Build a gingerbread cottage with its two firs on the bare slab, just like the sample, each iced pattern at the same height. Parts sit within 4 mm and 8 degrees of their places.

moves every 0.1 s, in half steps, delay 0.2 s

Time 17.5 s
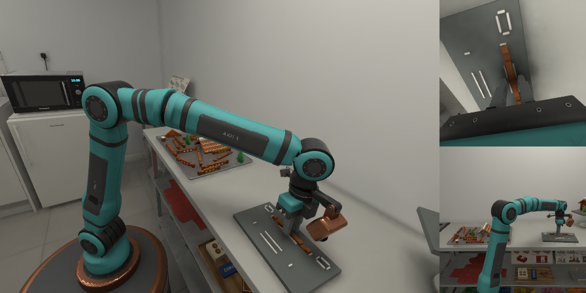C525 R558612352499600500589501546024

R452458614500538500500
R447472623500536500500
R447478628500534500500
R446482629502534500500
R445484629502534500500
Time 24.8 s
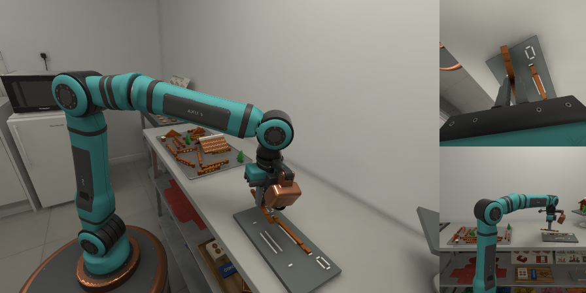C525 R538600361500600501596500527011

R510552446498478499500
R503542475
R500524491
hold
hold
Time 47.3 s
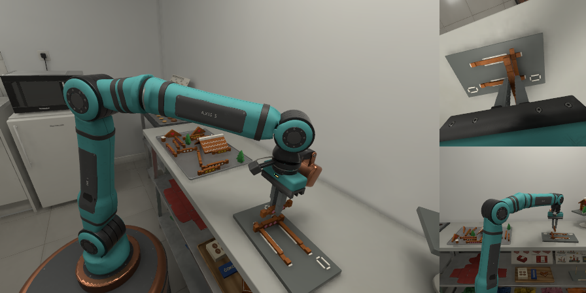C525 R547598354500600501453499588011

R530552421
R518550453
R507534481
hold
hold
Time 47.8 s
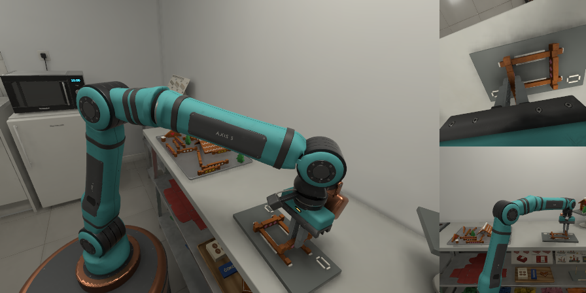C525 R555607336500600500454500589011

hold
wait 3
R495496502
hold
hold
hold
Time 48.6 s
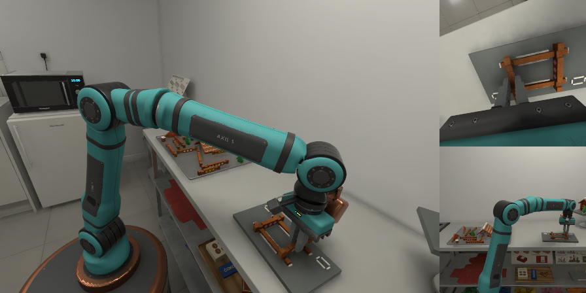C525 R555608336500600500454500589011

hold
R498508499
R498520499499500502500
R498526499
R498526499
R496516500
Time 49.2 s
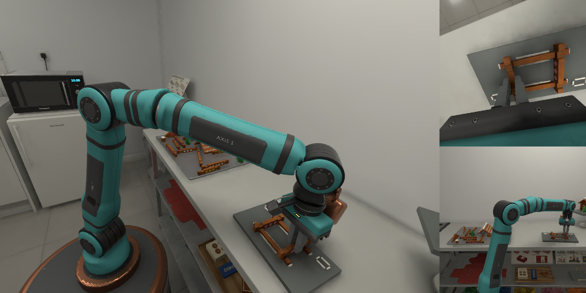C525 R555610336500600500454500589011

hold
hold
hold
R498500499502500501513
hold
hold
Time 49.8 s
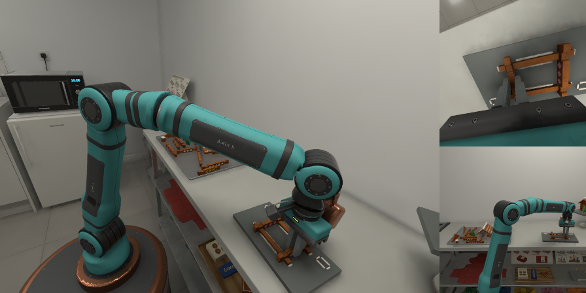C525 R555613336500600500454500589011

hold
R497490501
R495464504498500499500
R491438513499500497500
R475430548499498497500
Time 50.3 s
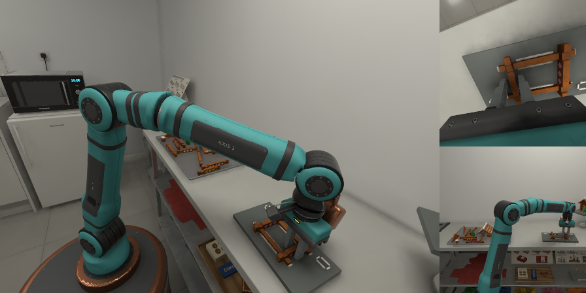C525 R555614336499600500454499589024

R460440585501496498504
R448464617
R441480632500496500500
R440494636
R440498636
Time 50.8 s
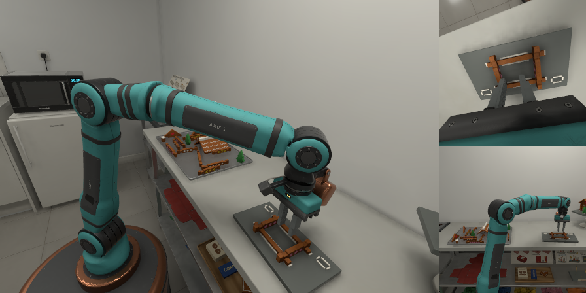C525 R550603347500600500453500588028

R441500636502498501500
R441500636
R439500638502496501500
R439500638
R438500637501496498500
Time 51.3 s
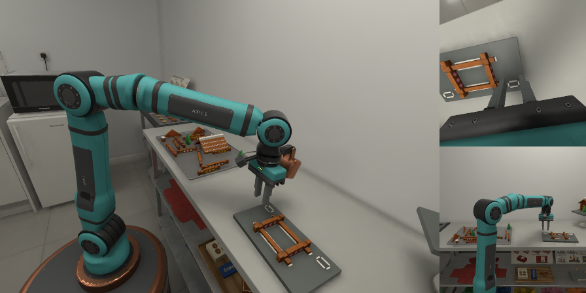C525 R538602375500600499451500587028

R440500636
R439502636
R440500637502498501500
R439502638
R439500638502496501500
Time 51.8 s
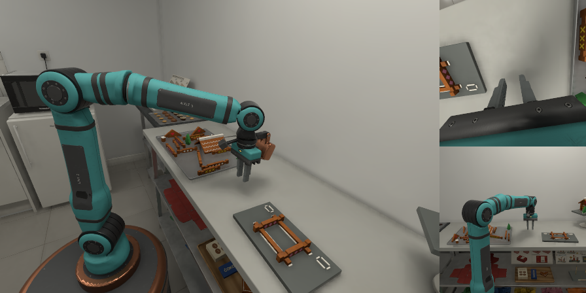C525 R526603404501600499449501586028

R438502638
R440502637503496499500
R442512629
R449524617
R463534585502498501500
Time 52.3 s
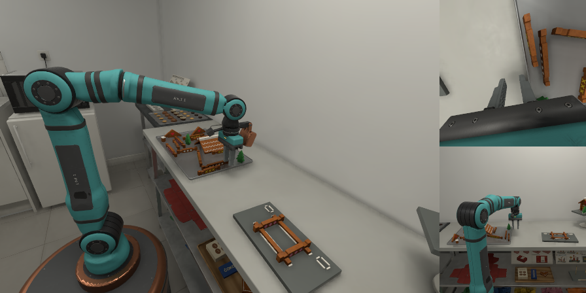C525 R514604432500600499447501585028

R476538553
R489528524
R495514508
hold
hold
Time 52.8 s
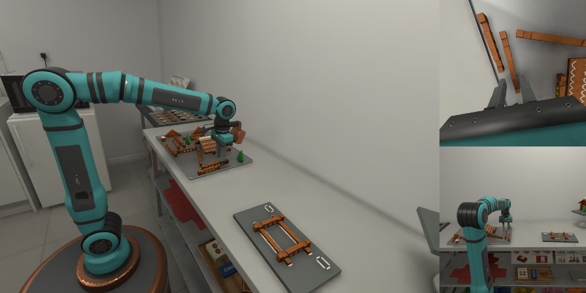C525 R507610449500600499446501584028

hold
R498514499
R498526499
R498530499
R497520501
R497510501
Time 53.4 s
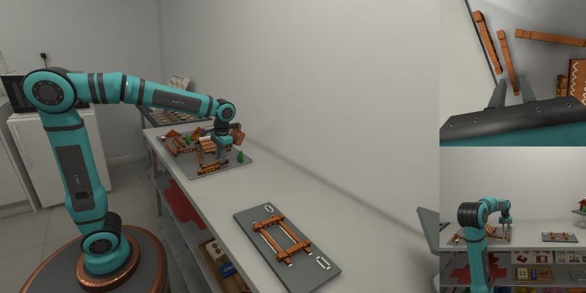C525 R507613449500600500446500584028

hold
hold
R498498499500500500488
hold
hold
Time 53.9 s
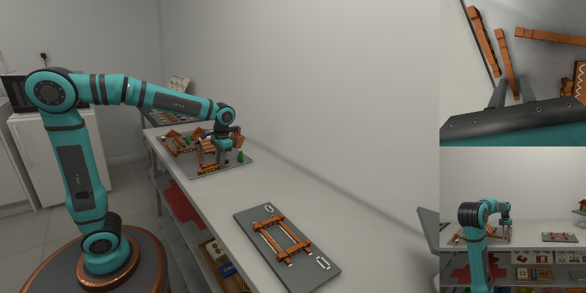C525 R507616449500600500446500584028

hold
R498498499501500498484
hold
hold
hold
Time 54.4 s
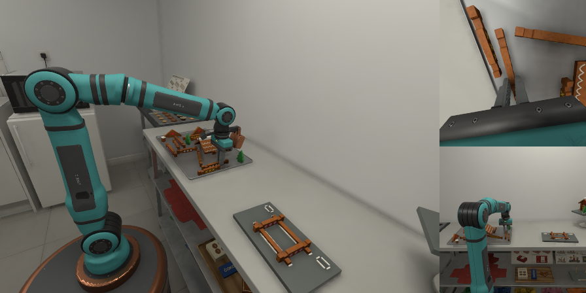C525 R507616449500600500446500584011

R497492501
R498466499500498500500
R499438494500496500500
R507426478500482500500
R518430457500468500500
R534450429500456500500
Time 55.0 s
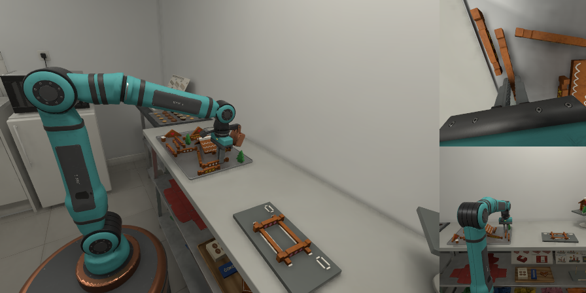C525 R507612449500600500445500584011

R549468406500452500500
R556482390498450499500
R561488380499450499500
R562492376497450500500
R563492374497450500500
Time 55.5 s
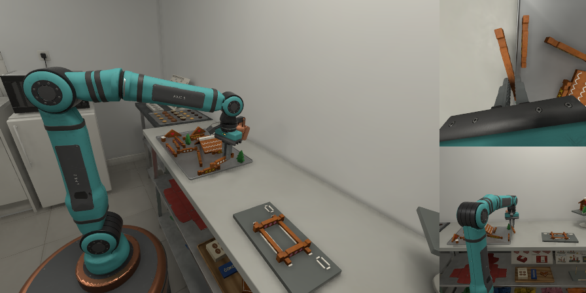C525 R515602435500600501424499565011

R563494375497450499500
R563492373499450498500
R562492374499450498500
R562492373497448499500
R564494374498448499500
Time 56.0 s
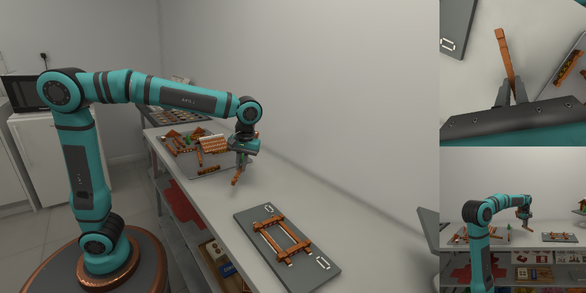C525 R528601409500600501406500534011

R564496374498448500500
R562496373498450500500
R563498374498450500500
R562498377498450500500
R559502383498450498500
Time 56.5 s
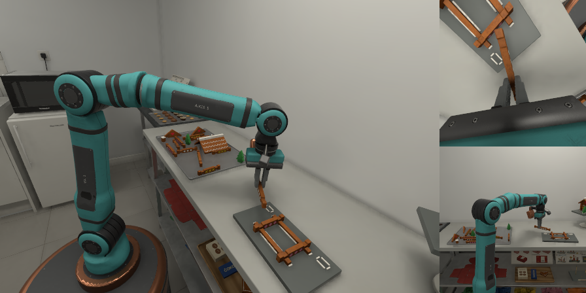C525 R541600384500600501400500498011

R551510399498452500500
R538518421498456500500
R525526447498466499500
R514530469498476499500
R505522485
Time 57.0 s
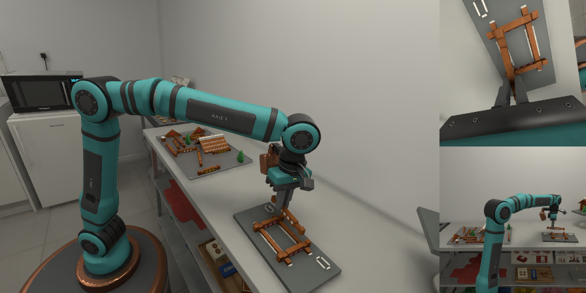C525 R553602361500600501407500464011

hold
hold
hold
hold
R497508501501500498500
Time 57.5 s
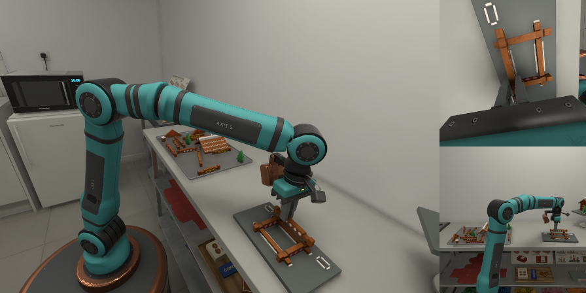C525 R555606357500600500411500454011

R497518501499500497500
R498526499
R498526499
hold
hold
R497500501
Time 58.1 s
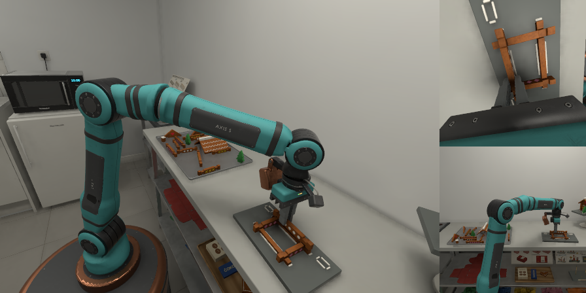C525 R555610357501600499411500454011

hold
hold
R497500501500500500513
hold
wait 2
R497480501
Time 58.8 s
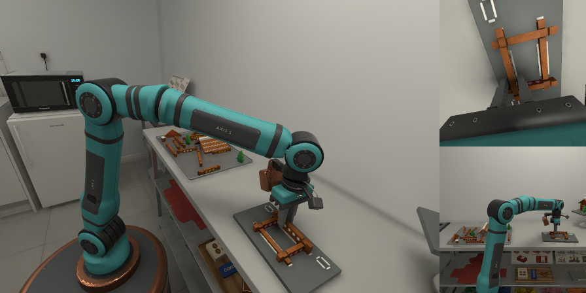C525 R555611357501600499411500454024

R495450504502502501500
R485428526502512501500
R470424559502526501500
R454438593500536500504
R445458615500538500500
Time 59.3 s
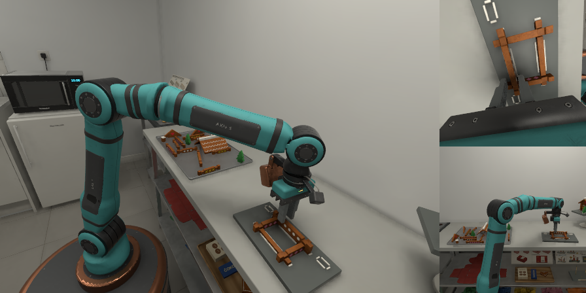C525 R555606358500600500410500456024

R439474627500538500500
R438484631500536500500
R437486633502534500500
R436488634502534500500
R436488632502534500500
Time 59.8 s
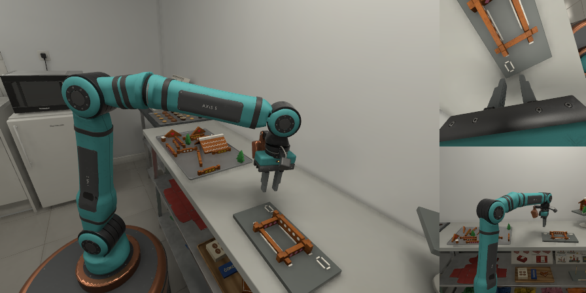C525 R545597381500600499402500480028

R436488634502534500500
R437488633502534500500
R436488634502534500500
R436490633502536500500
R437488635502536500500
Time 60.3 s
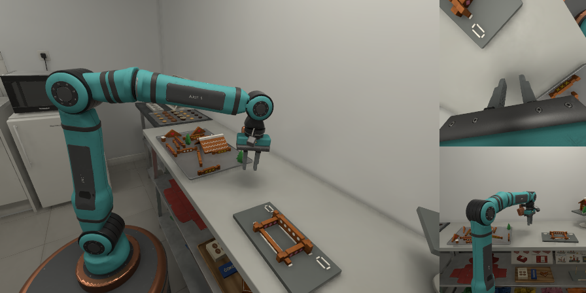C525 R532595408500600499400500505028

R437490635502536500500
R437490633502534500500
R437488634502534500500
R437488633502534499500
R438488633502534499500
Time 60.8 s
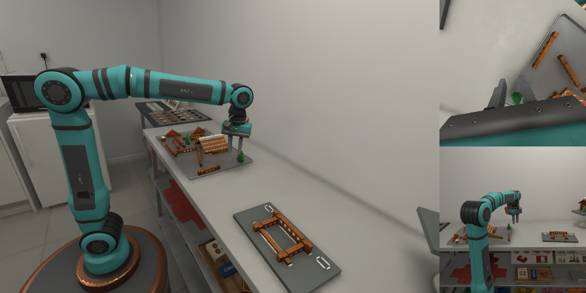C525 R520593435500600499405500530028

R437490635502534499500
R436490635503534501500
R436490635503536501500
R437492634503536501500
R437492635501536502500
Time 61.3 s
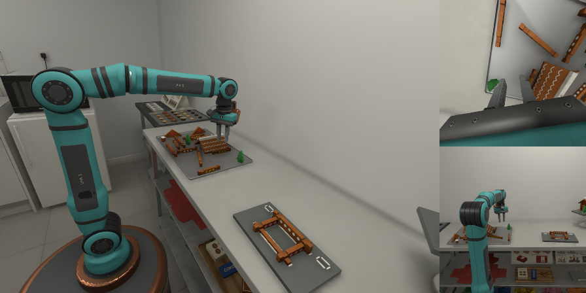C525 R507591463501600499415501552028

R437494636501534502500
R439498635501534502500
R439500634501534499500
R438506635501534499500
R439520633503536500500
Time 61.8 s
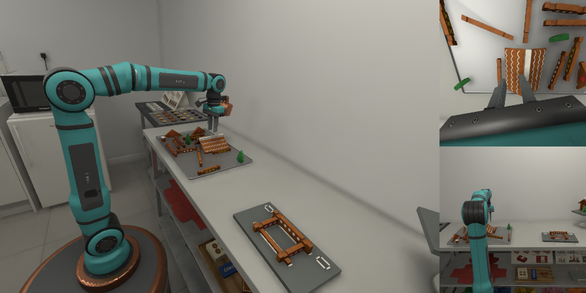C525 R495590490500600499430501572028

R442536627502540501500
R450562607502538501500
R464586579502530501500
R478592547502520501500
R489580521
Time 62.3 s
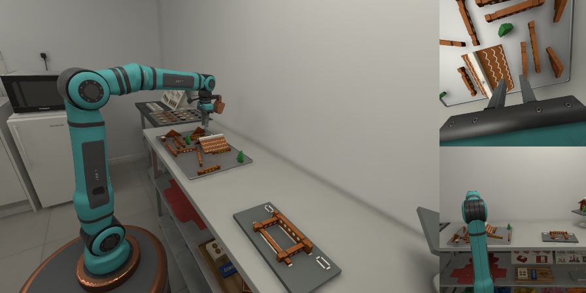C525 R483596517501600499451501587028

R495556506
hold
hold
hold
hold
